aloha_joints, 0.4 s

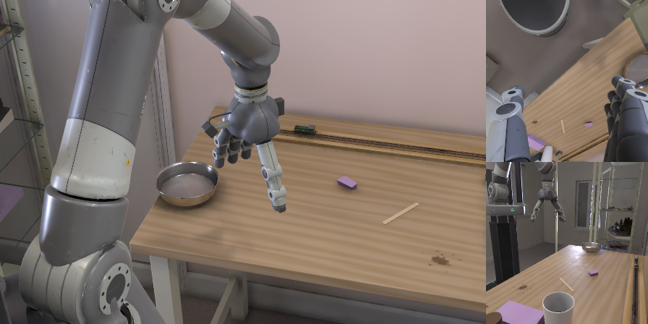R joints -33 26 2 106 -16 56 -70, 490 299 236, 0 0 -100, 0 100 0, 152, tips 0 -92 176, 30 90 178, 0 90 178, -30 90 178. Torso joints 788. Camera -107 -823 1131, 38 74 -56, 88 -48 -4
[-0.583, 0.450, 0.029, 1.849, -0.279, 0.986, -1.214, 1.00, 0.000, -0.092, 0.176, 0.030, 0.090, 0.178, 0.000, 0.090, 0.178, -0.030, 0.090, 0.178, 0.788]

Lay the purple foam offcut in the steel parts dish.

[-0.583, 0.444, 0.027, 1.846, -0.280, 0.995, -1.220, 1.00, 0.000, -0.092, 0.176, 0.030, 0.090, 0.178, 0.000, 0.090, 0.178, -0.030, 0.090, 0.178, 0.745]
